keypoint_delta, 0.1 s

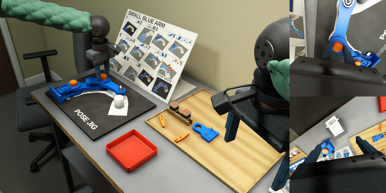R 195 363 326, 0 100 0, -42 0 91, 110. L -173 579 972, 0 100 0, -70 0 -71, 34. Base. Camera 663, 0 58 81, 100 -1 0

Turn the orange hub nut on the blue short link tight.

R500500500500501500500500500 L500501500524499524475499476 B500500500
